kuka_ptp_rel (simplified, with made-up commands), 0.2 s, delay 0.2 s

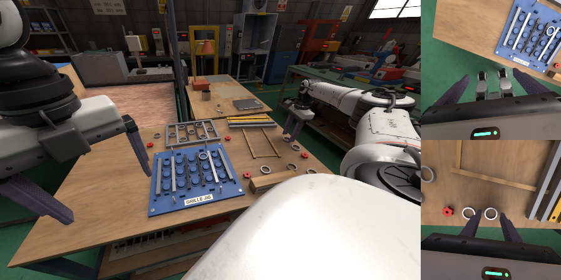R joints 82 89 -92 46 -83 83 -97, 280 -769 883, 0 0 -100, 81 -59 0, 54. L joints 115 10 -86 93 115 -96 85, 372 -22 1093, 0 0 -100, 0 -100 0, 128. Torso joints 358. Base. Head -43 39. Camera 132 -59 1338, 57 -53 -63, -68 -73 0

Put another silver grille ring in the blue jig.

R: PTP_REL {A1 -0.39, A2 -0.20, A3 -0.21, A4 -0.41, A5 0.47, A6 -0.38, A7 -0.29}
